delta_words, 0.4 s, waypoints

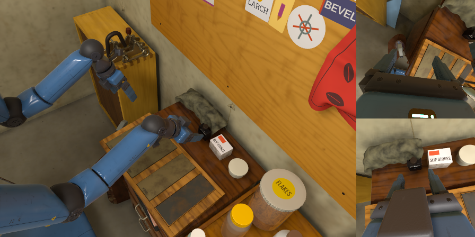R 76 853 596, 59 68 43, 58 0 -81, 64. L -188 805 732, 32 94 5, 77 -23 -60, 94. Camera 946, 2 79 61, 100 -2 0

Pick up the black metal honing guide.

R left 1 down 15 L down 14
